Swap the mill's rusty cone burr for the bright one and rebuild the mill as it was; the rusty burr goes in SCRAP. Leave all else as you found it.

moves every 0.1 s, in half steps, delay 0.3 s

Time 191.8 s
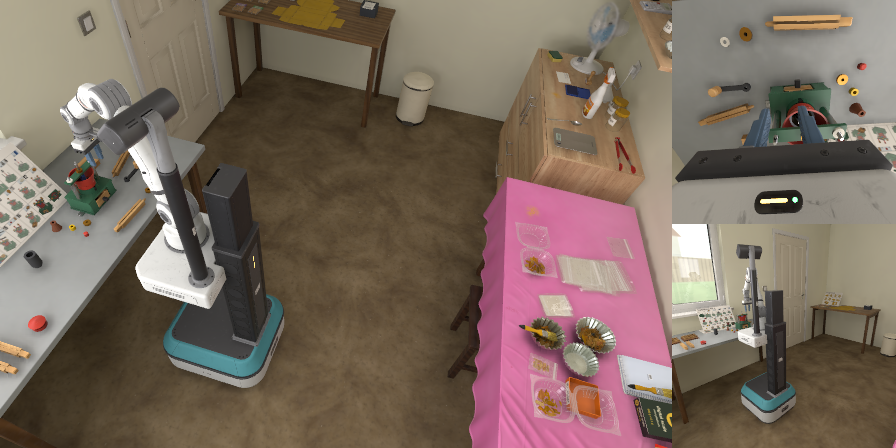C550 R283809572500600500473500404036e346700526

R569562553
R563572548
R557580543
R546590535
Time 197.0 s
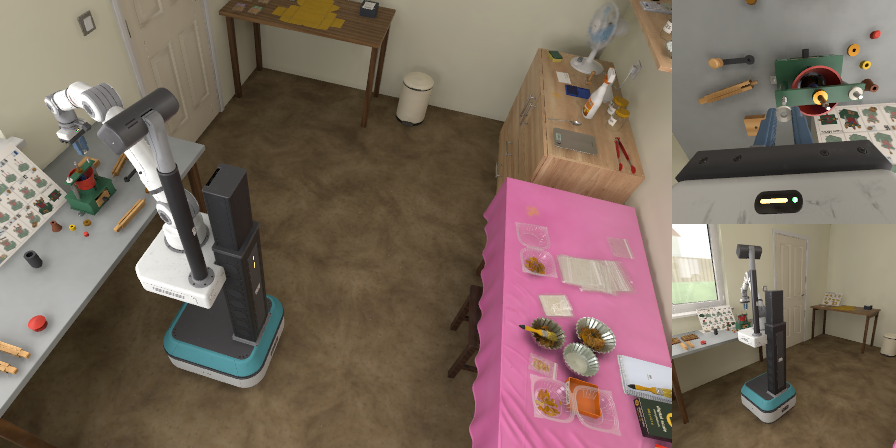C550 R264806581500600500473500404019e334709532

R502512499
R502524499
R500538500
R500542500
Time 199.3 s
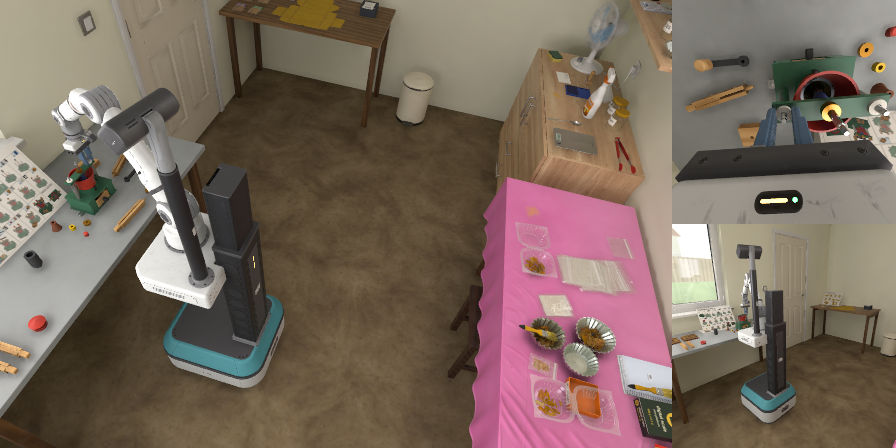C550 R265819581500600500473500404022e330713535

hold
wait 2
R499480498
R500454493
R501430474
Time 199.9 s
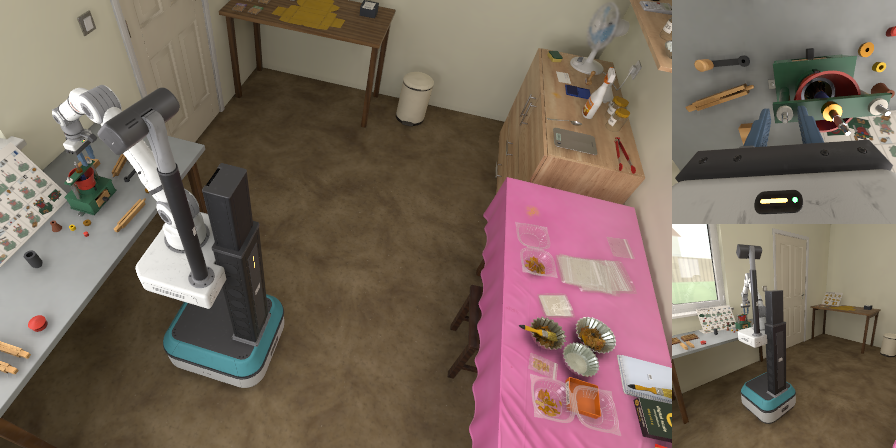C550 R265819581500600500473500404036e330713535

R501424452
R502446422
R504476398
R503510390
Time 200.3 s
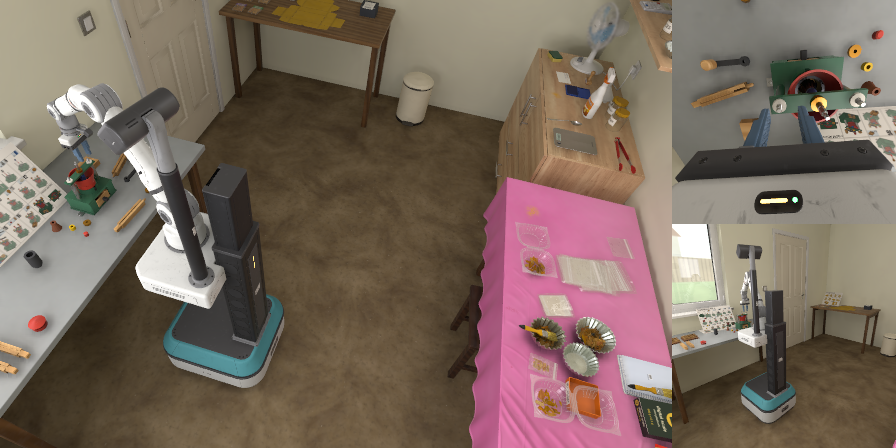C550 R265809578500600500473500404036e333709532

R503532393
R503556403
R502570412
R503584423
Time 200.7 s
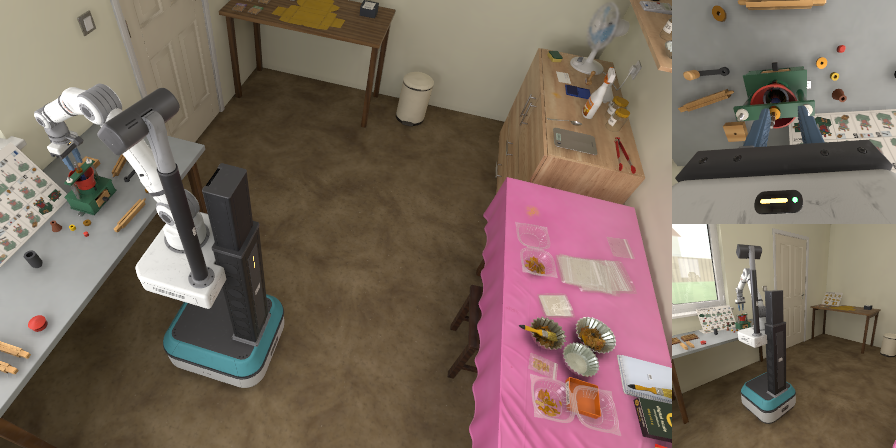C550 R265806557500600501473501404036e338702521

R501594437
R501604452
R501608464
R502608476
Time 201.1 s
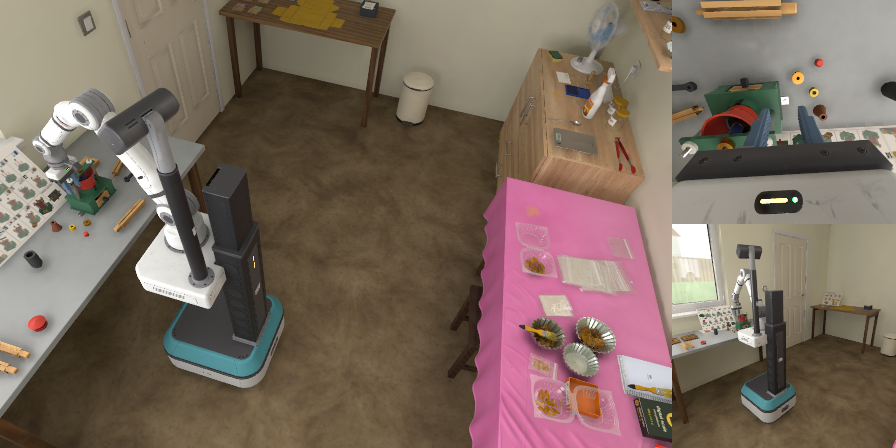C550 R266822539500600501473501404036e334703515

R501602484
R500578493
R500550497
R500522500
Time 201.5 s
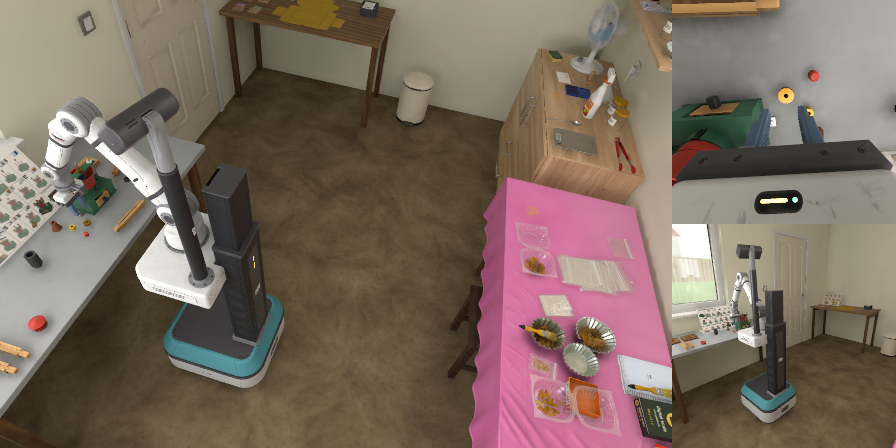C550 R266845532500600500473500404036e322711516

hold
R500500500
hold
R500502500
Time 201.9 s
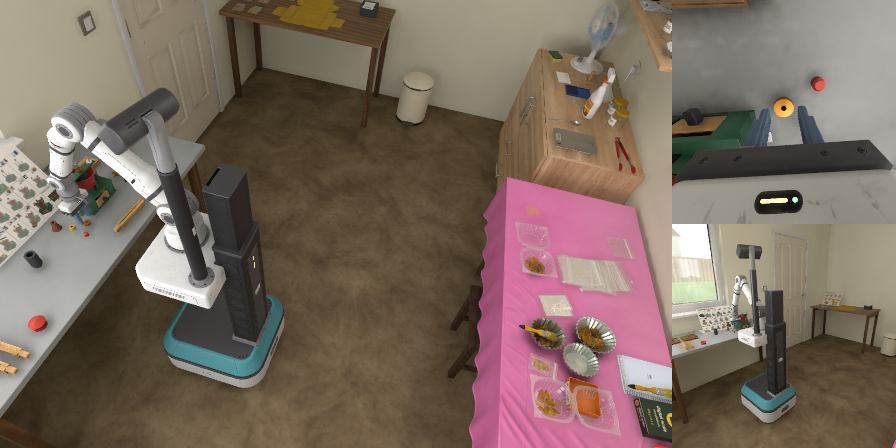C550 R266854531500600500473500404036e315718517

R500516500
R500530500
R500532500
R500522500
R500512500
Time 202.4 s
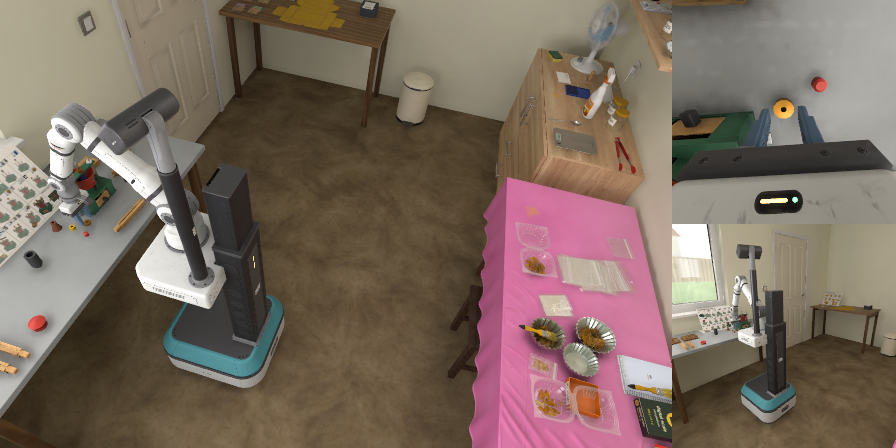C550 R266857531500600500473500404036e314718518

R500504500
hold
R503498500500500500464
hold
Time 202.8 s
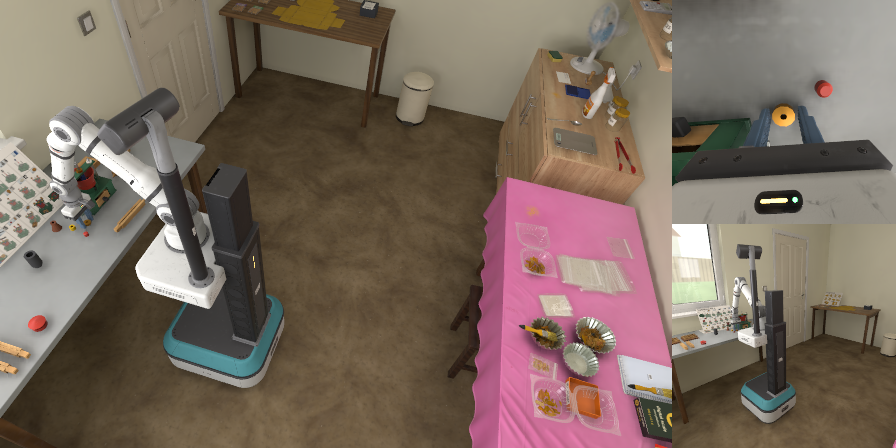C550 R266861531500600500473500404036e311722518

R500500500
hold
hold
hold
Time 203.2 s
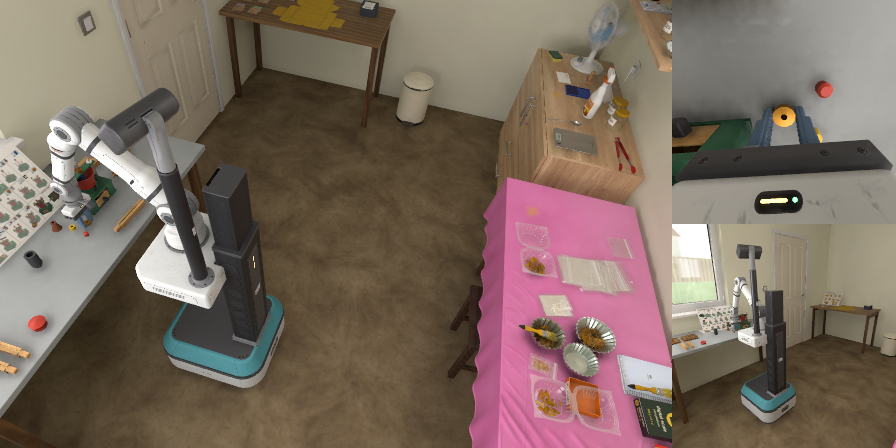C550 R266861532500600500473500404028e311722518

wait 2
R500478500
R500454500
R500424503500496500500
R498404504500488500500
R496392505500478500500
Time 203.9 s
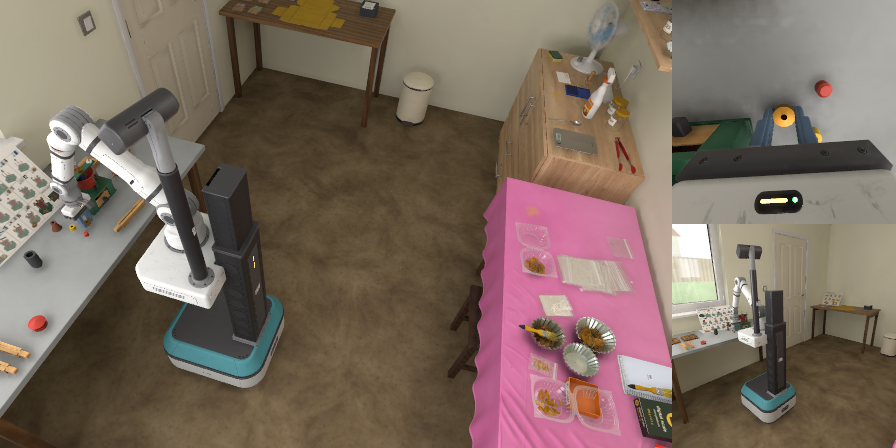C550 R266859532500600500473500404027e312721518

R496390508499466498500
R494390515499450498500
R491394519500434500500
R489400523500416500500
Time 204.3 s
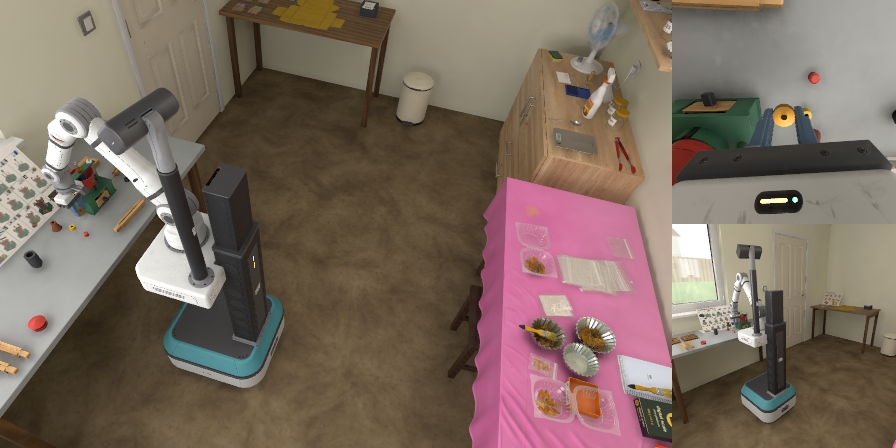C550 R266841532500600500482500402027e323710515

R489412526500404500500
R487428530500398500500
R487442530500396500500
R486454528500396500500
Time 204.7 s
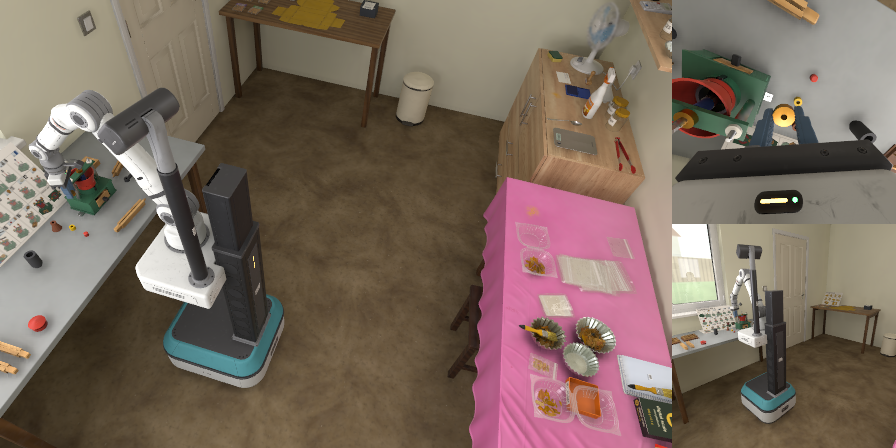C550 R264818536500600500528500404027e334702513

R486464528500396500500
R487474530500394500500
R487482530500394500500
R487490527500396500500
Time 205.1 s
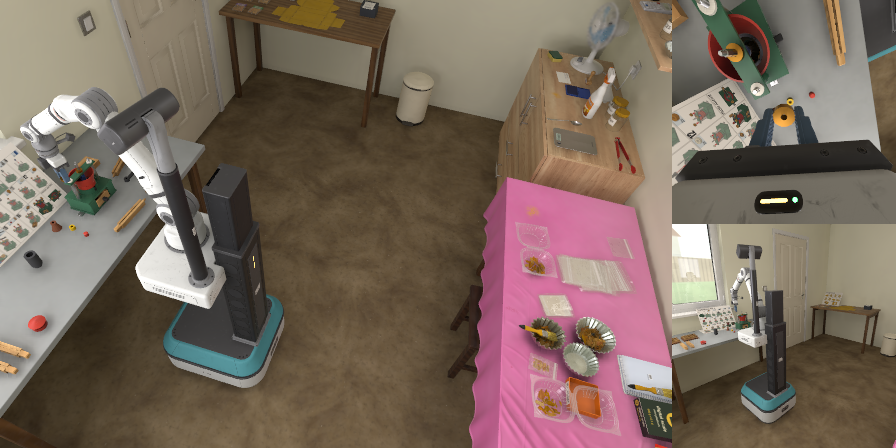C550 R261805542500600500586500449027e337701514

R487496527500398500500
R489508526498410501500
R491518522498426501500
R494516512500456500500
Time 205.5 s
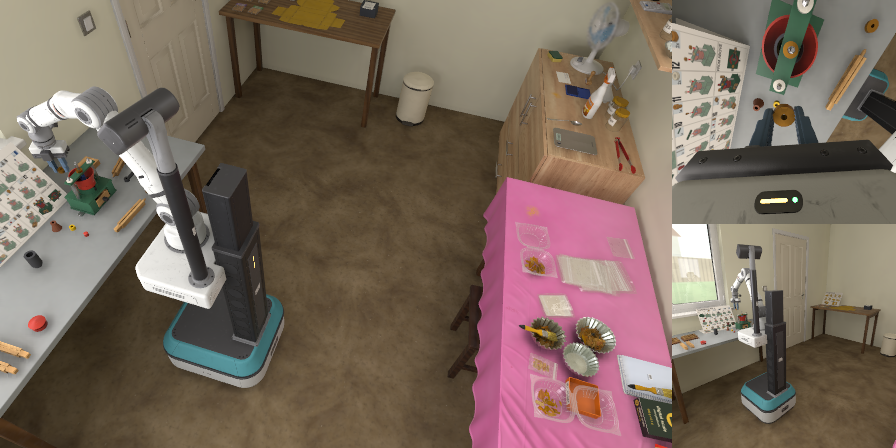C550 R259801548500600500597500523027e336702516

hold
hold
hold
R502518499
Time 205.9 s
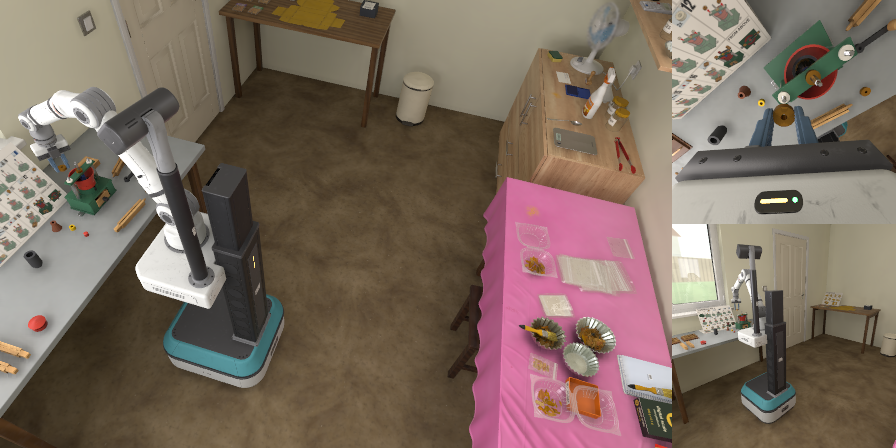C550 R256803552500600500573500568027e333704519

R502538499
R500550500
R498550501
R500540500
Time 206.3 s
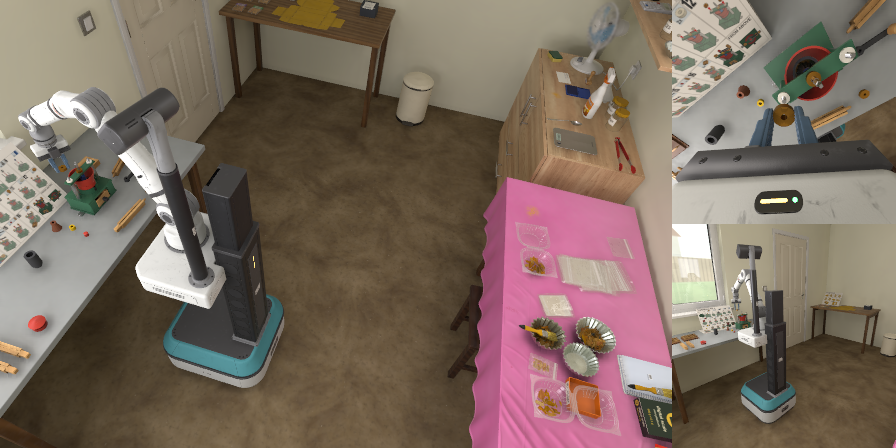C550 R257805552500600500572500569027e333704519

R500526500
R500512500
hold
hold
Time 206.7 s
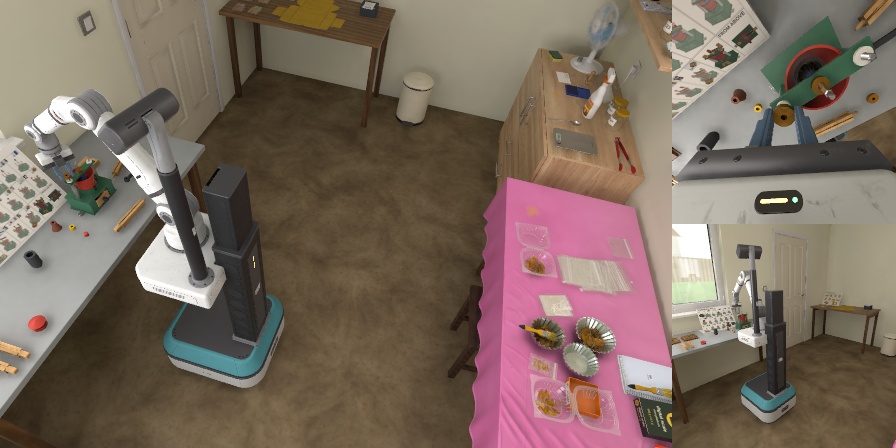C550 R257815552501600500572500569027e329707521

R500504500500542500500
R500504500500586500500
R500504500501606502500
R500504500501608502500
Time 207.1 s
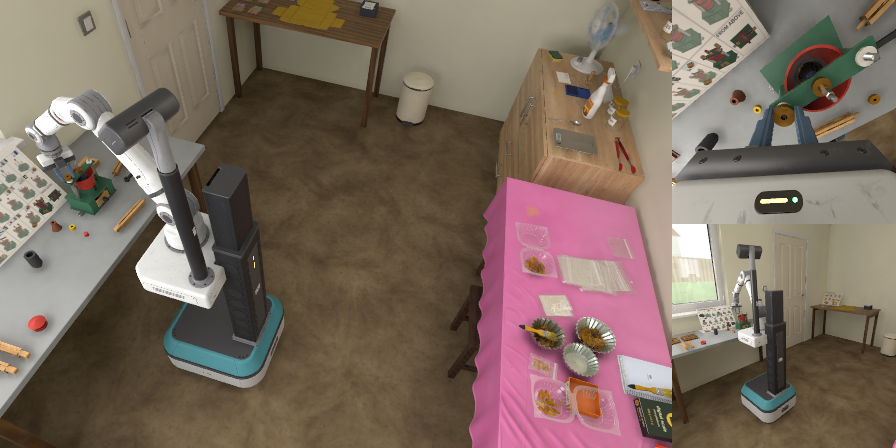C550 R257816552500600500572500569027e329708521

R500504500500610500500
R500504500500610500500
R500504500502610499500
R500504500502610499500
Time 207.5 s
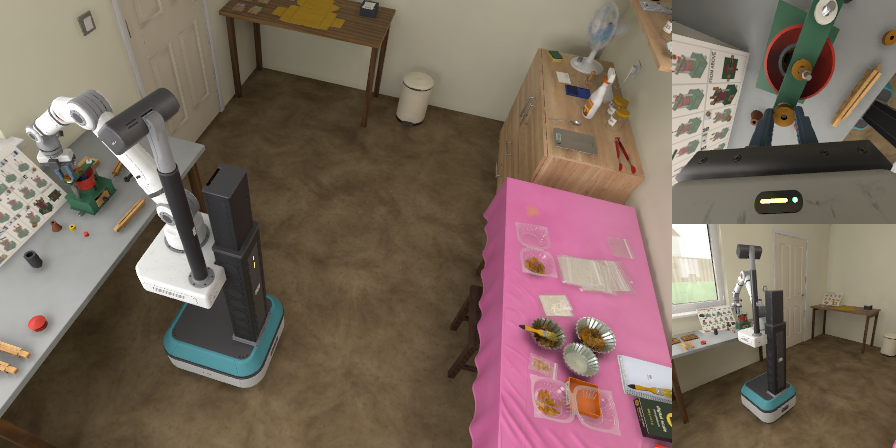C550 R257816552500600500600500508027e329707521

R500504500502608499500
R500504500502608499500
R500504500502610499500
R500504500502610499500
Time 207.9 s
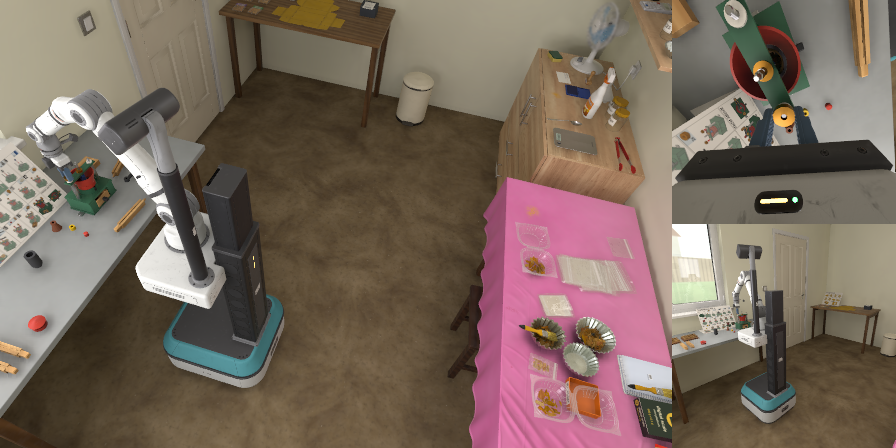C550 R257816552500600500576500435027e329707521

R500504500502608499500
R500504500502608499500
R500504500502610499500
R500504500502610499500
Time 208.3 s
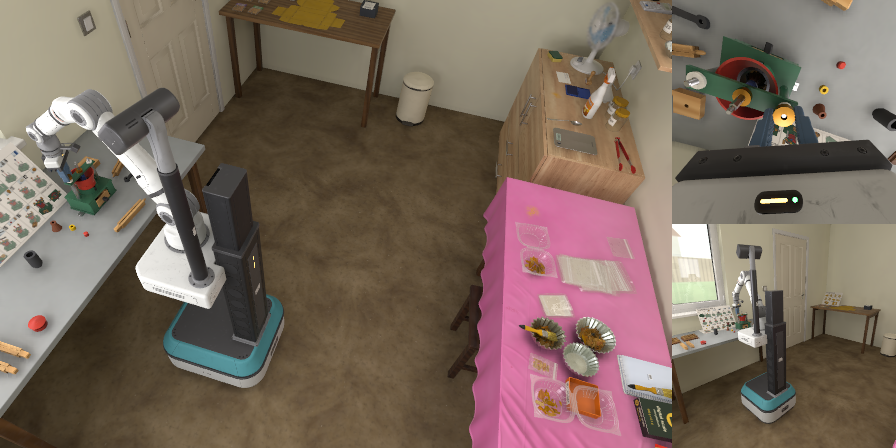C550 R257816552500600500507500400027e329707521

R500504500502610499500
R500504500502610499500
R500504500502608499500
R500504500502608499500
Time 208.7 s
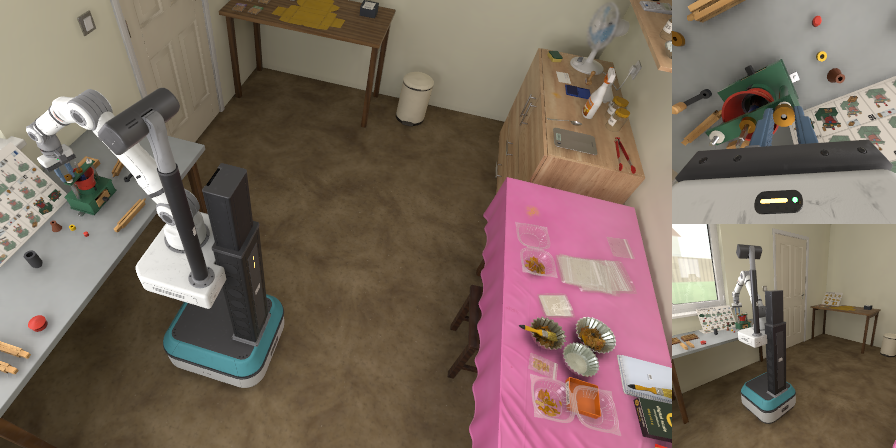C550 R257816552500600500435500424027e329707521

R500504500500610497500
R500504500500610497500
R500504500502608499500
R500504500500608500500
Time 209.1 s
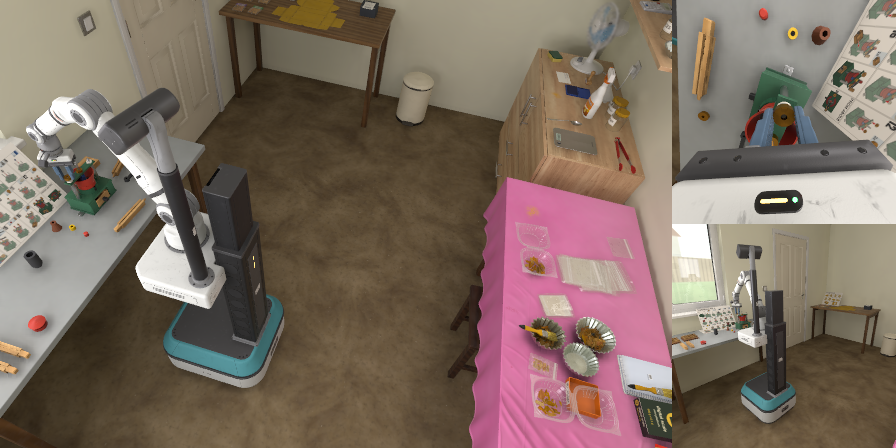C550 R257816552499600500400499492027e329707521

R500502500500610500500
R500502500502610499500
R500502500500608500500
R500502500500602500500
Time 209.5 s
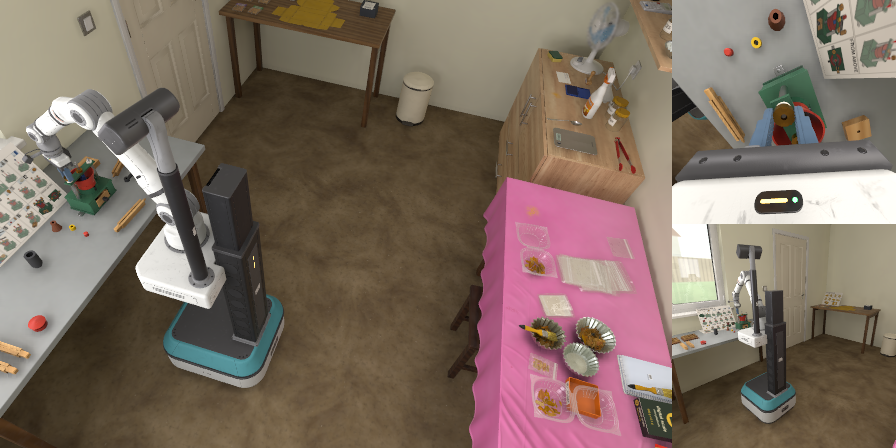C550 R257816552500600500424500565027e329707521

R500502500500566500500
R500502500500526500500
hold
hold
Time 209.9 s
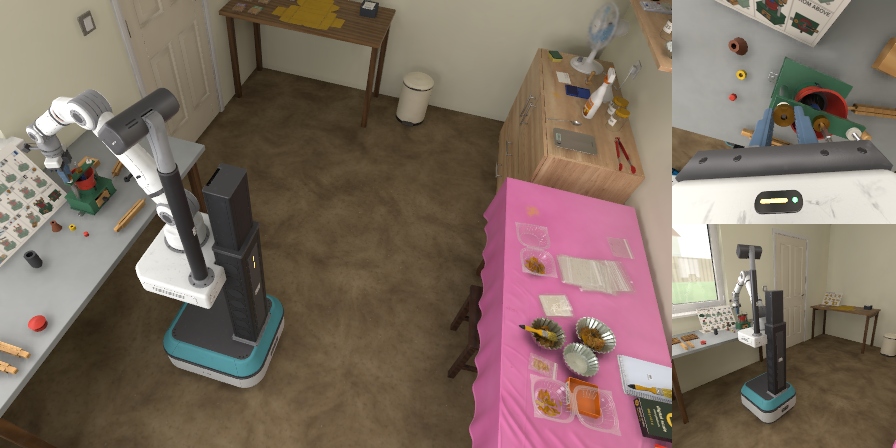C550 R257816552500600500490500600027e329707521

R500502500499500498510
hold
hold
hold
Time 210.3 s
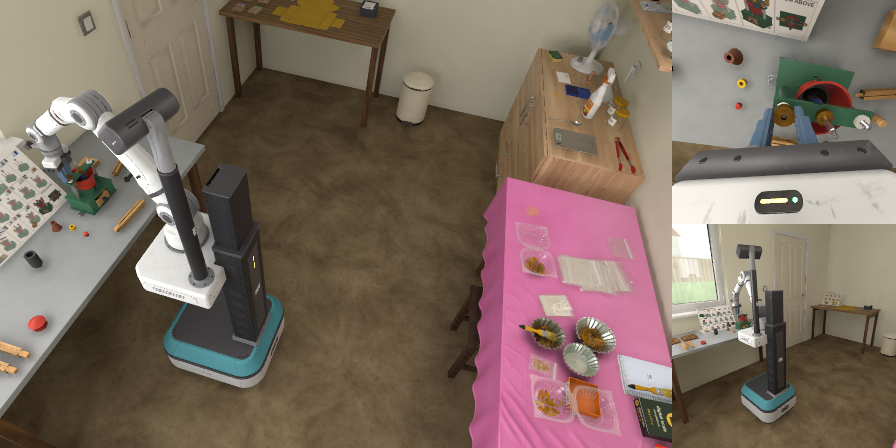C550 R257816552500600500502500600027e329707521

R502500499500494500500
R500500500500458500500
R500500500500416500500
R500498500500396500500
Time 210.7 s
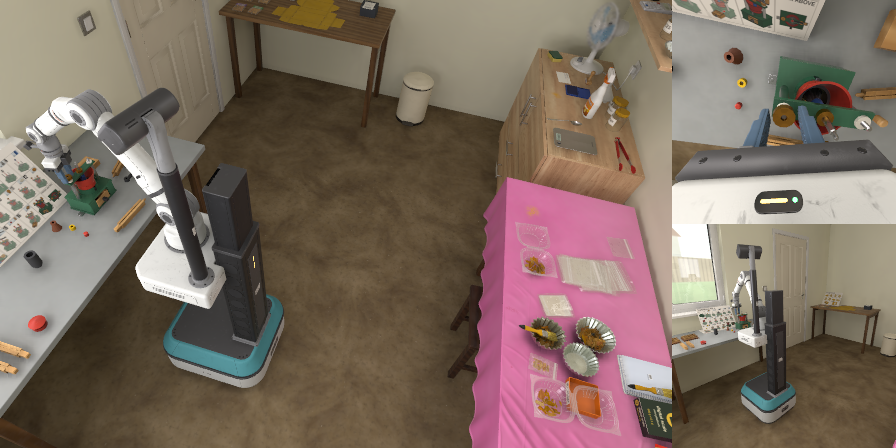C550 R257816552500600500501500600037e328708521

R502498499500394500500
R500500500498392501500
R500500500498392501500
R500500500500392500500
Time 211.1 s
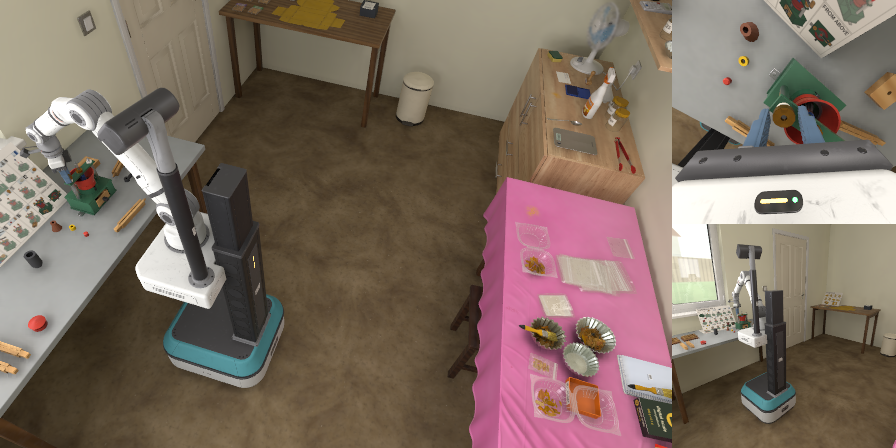C550 R257816552500600500445500584037e328708521

R502498499500392500500
R500500500500392500500
R501500502500392500500
R500500500499392498500
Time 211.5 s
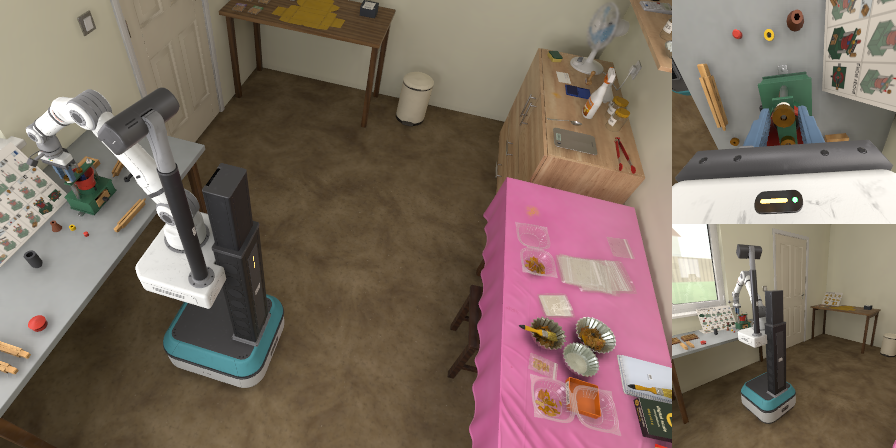C550 R257816552500600500402500520037e329708521

R500498500499394498500
R500500500500394500500
R500500500498392501500
R502498499498392501500
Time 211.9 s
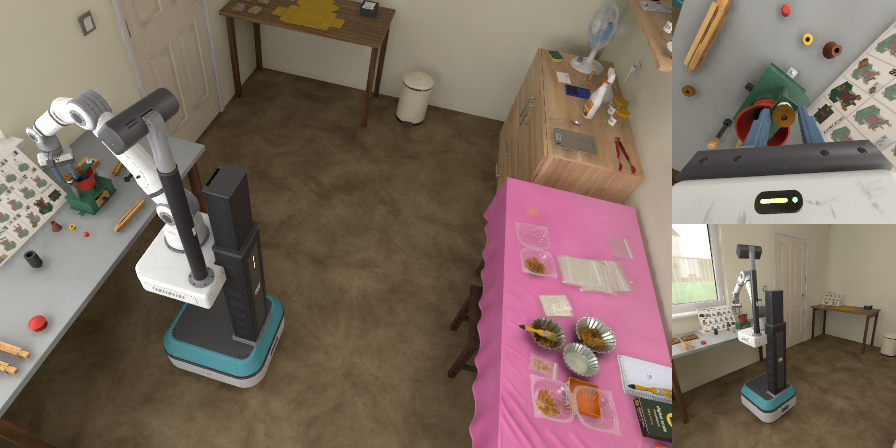C550 R257816552500600500416500445037e329708521

R500500500500392500500
R500500500500392500500
R500500500500392500500
R501498502500392500500
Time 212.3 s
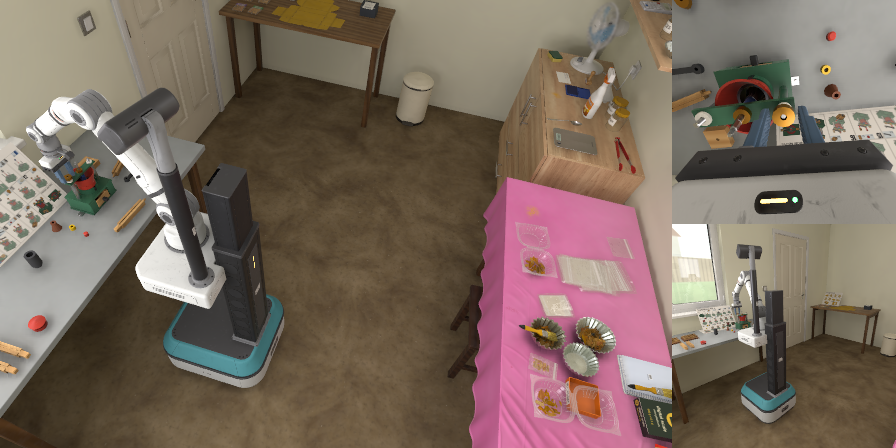C550 R257816552500600500479500402037e329708521

R500498500500392500500
R500500500500392500500
R500500500500394500500
R502500499500394500500
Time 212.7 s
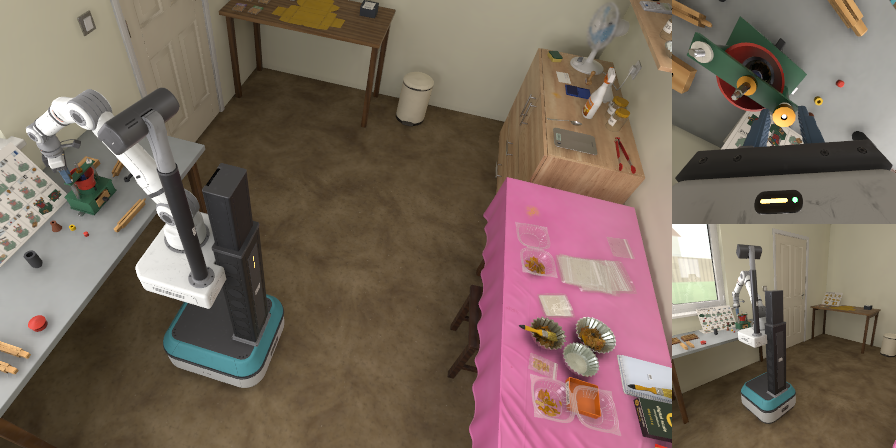C550 R257816552500600500555500416037e329708521

R502498499500392500500
R500500500500392500500
R500500500500392500500
R500500500499392498500
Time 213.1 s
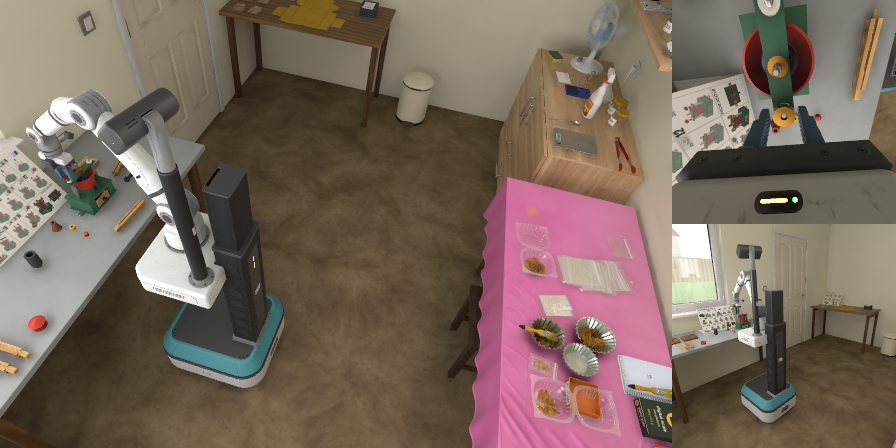C550 R257816552500600500598500479037e329708521

R500498500499400498500
R500498500498436501500
hold
R500500500500496500500
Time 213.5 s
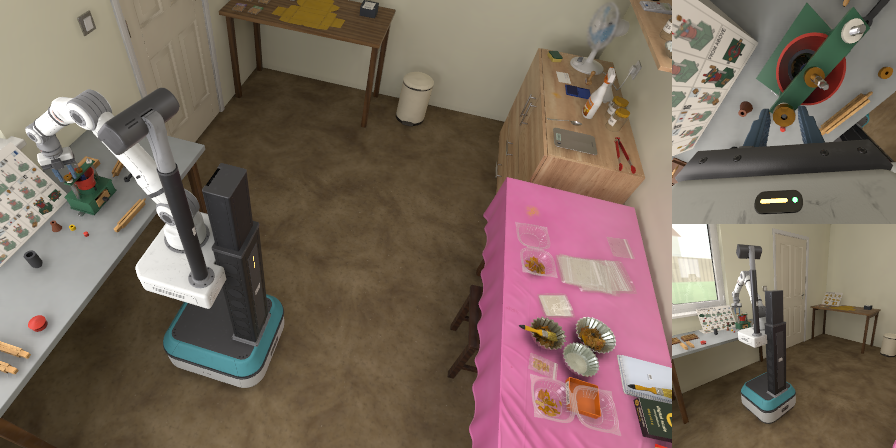C550 R257816552501600500584499554037e329708521

R500500500500500500463
hold
hold
hold
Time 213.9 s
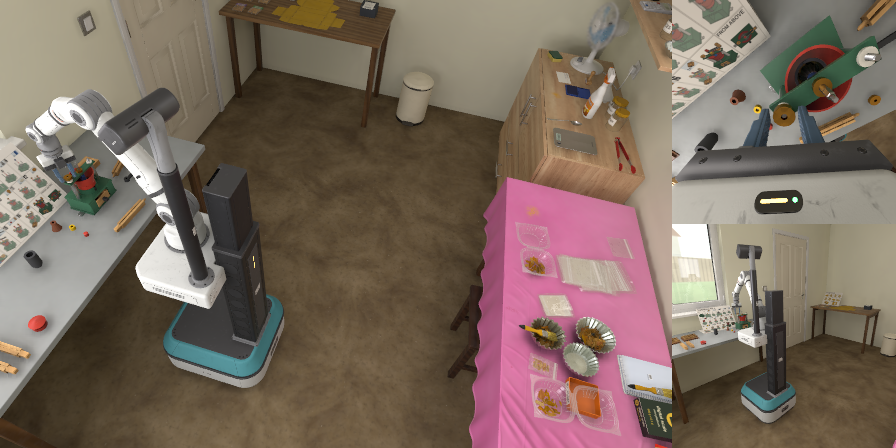C550 R257816552500600500572500570037e329708521

hold
hold
R500500500500508500500
R500500500500544500500
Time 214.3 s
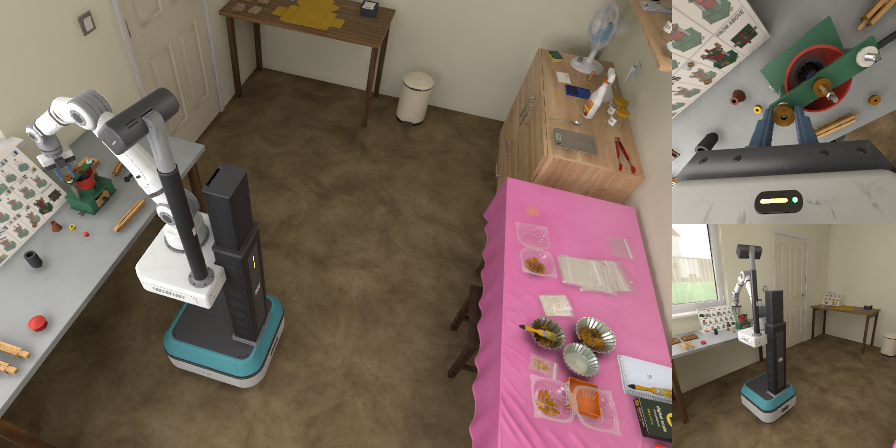C550 R257816552500600500572500569027e329707521

R500500500500582500500
R500500500502602499500
R500500500502608499500
R500500500502608499500
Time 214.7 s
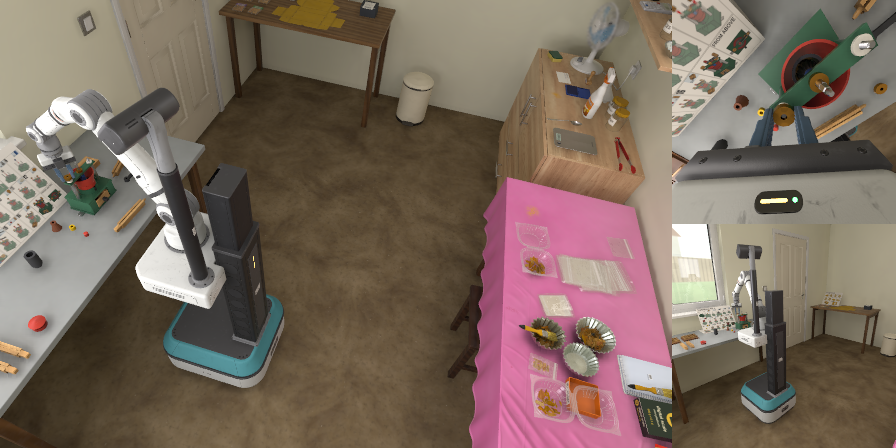C550 R257816552500600500585500553027e329707521

R500500500502608499500
R500500500502608499500
R500500500502608499500
R500500500502608499500
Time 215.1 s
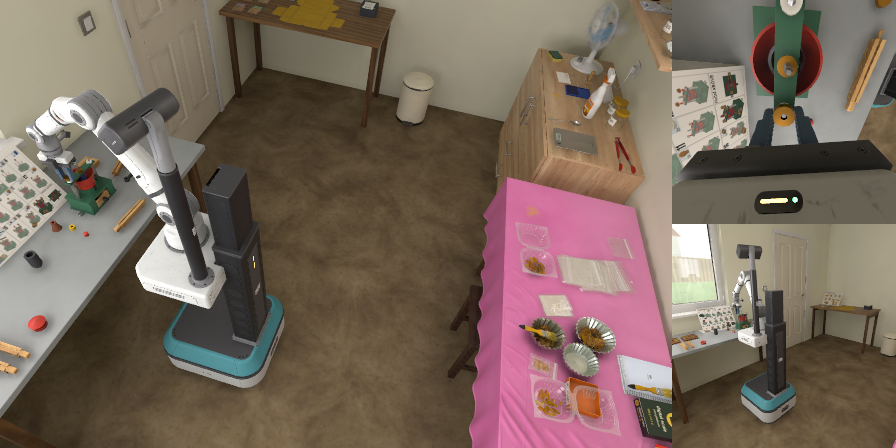C550 R257816552500600500598500478027e329707521

R500500500502608499500
R500500500500608500500
R500500500500608500500
R500500500502608499500
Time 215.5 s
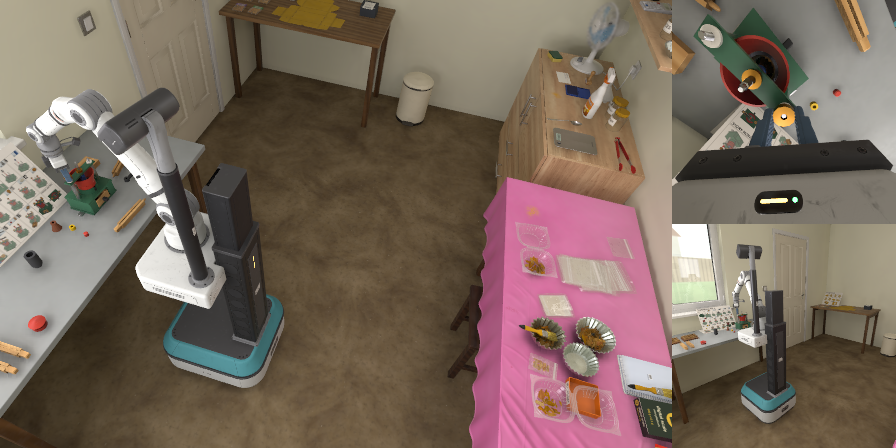C550 R257816552500600500553500415027e329707521

R500500500500608500500
R500500500500608500500
R500500500502608499500
R500500500502608499500
